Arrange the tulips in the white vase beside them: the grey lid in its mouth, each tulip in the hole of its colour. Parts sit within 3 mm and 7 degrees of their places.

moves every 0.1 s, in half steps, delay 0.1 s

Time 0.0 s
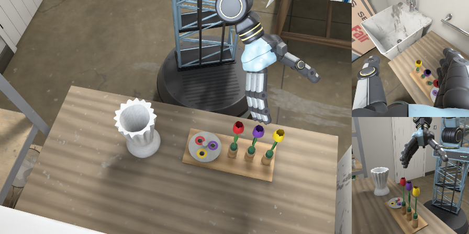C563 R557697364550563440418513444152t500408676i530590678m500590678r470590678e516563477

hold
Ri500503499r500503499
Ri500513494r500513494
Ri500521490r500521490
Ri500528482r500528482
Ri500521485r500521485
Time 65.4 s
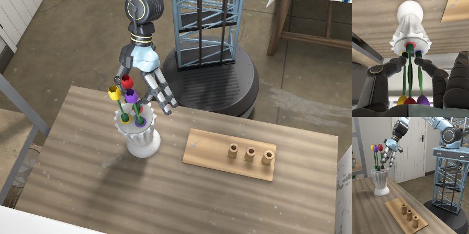C563 R450723382480582447591496459020t500478676i530622659m500521678r470624658e418608507

R505498513
R511494526
R517490537i500504496
R522478550i500503497
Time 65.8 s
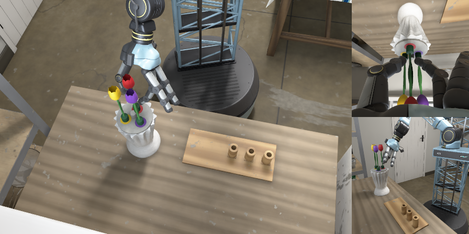C563 R452723385480582447591496459020t500478676i530621660m500521678r470624657e419606510

R525462556e526460554
R522464547e535454548
R511480524e539454519
R502496504i500503497e544454497
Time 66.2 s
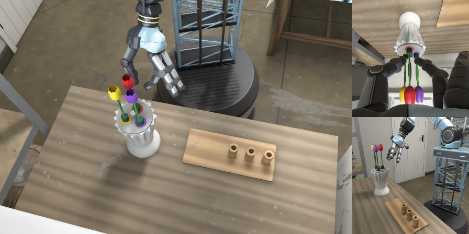C563 R456716395480582446591496459020t500478676i530620661m500521678r470624657e426597518

Re543456488
Re543456485
Ri500503497e543458485
Re543460485
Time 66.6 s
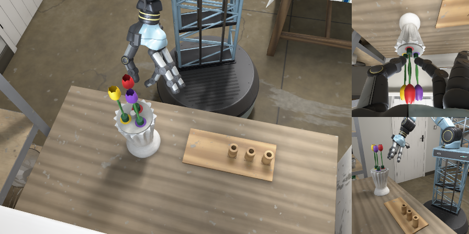C563 R456716395480582447591496459020t500478676i530619662m500521678r470624657e435588516

Ri500503497e543464485
Ri500507494e545464484
Re545466484
Re545468484
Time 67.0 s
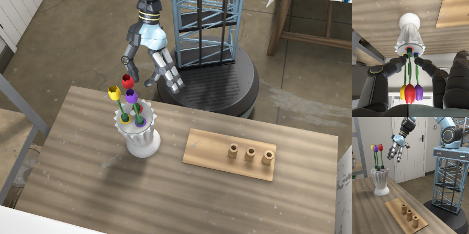C563 R456716395480582447591496459020t500478676i530619662m500521678r470624657e443581513

R501500501e542472484
Re542472484
Re542474484
Re540476483
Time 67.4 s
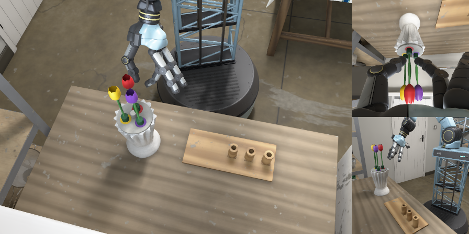C563 R457716395480582447591496459020t500478676i530625657m500521678r470624657e452576509

Re539478484
Re538480486
R500500500e536482484
Re533482484
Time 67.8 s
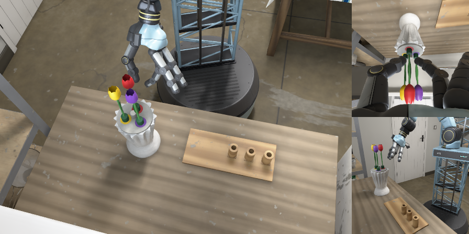C563 R457716395480582447591496459020t500478676i530625657m500521678r470624657e459572506

Re532484486
Re532486486
Re531488487
Re528488487
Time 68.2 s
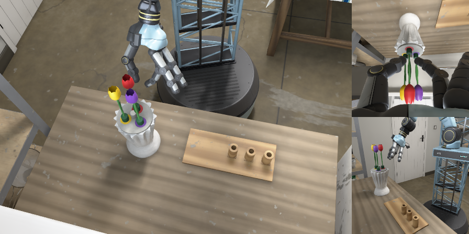C563 R456716395480582447591496459020t500478676i530625657m500521678r470624657e465569504

Re528490487
Re526490489
R503492506t500498500m500502500
R509472517t500494500m500506500
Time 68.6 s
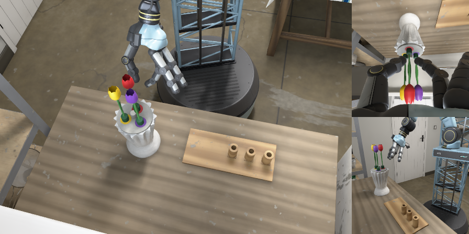C563 R457716395480582447591496459020t500478676i530625657m500521678r470624657e470567502

R513456528t500491500m500509500e600460524
R512460525t500489500m500511500e596464520
R508476515e567478510
R500492506
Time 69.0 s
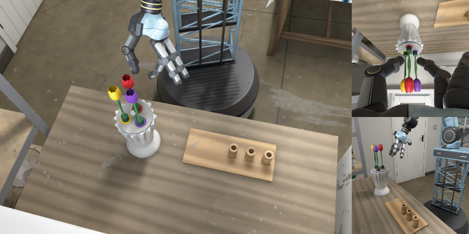C563 R459709399479582446591496459038t500469676i530625657m500530678r470624657e487560506

hold
hold
hold
hold
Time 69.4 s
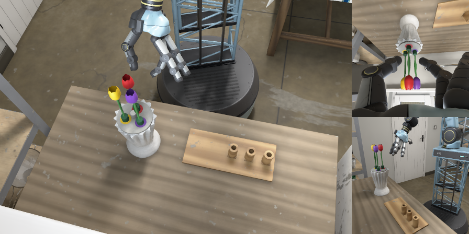C563 R459708400480582447591496459045t500465676i530625657m500533678r470624657e489560506

hold
hold
hold
hold
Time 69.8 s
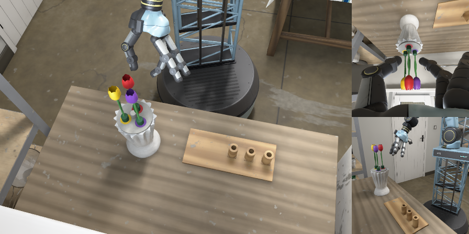C563 R459708400480582447591496459045t500465676i530625657m500533678r470624657e489560506

hold
hold
hold
hold
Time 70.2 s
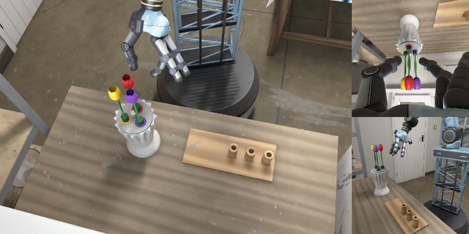C563 R459708400480582447591496459045t500465676i530625657m500533678r470624657e489560506

done
